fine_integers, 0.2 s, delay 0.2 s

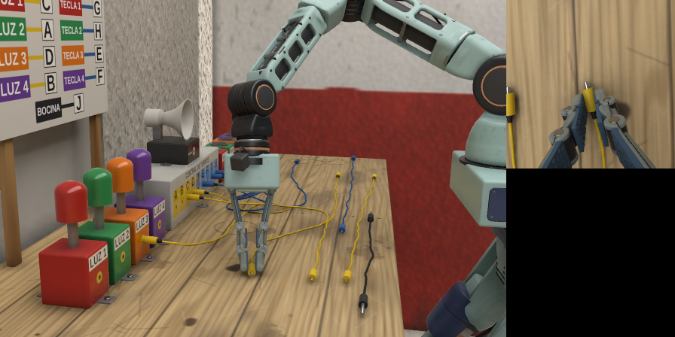R 477 184 825, -5 26 -96, 99 15 -1, 12. Base. Camera 348 1149 1205, 13 -97 -22, -99 -14 1
47748,18402,82518,-19020,-22198,-2494,1233,0,0,0

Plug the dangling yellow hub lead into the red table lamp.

48665,19354,86192,-20805,-20714,-2766,0,16,-3,0
